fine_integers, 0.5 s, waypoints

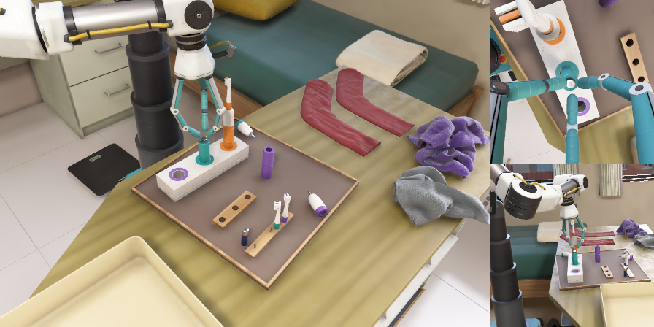R 387 -108 134, 10 3 -99, 67 -74 5, 16, tips 0 -15 198, 12 7 199, -13 8 199. Camera 961 -552 690, -52 53 -67, 69 73 4
38660,-10816,13434,29150,11314,1647,1625,0,-1479,19845,1173,728,19857,-1286,768,19861

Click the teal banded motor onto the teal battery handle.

37438,-7079,26594,30986,7496,203,6278,0,-3782,19909,3281,1923,19924,-3215,1909,19896
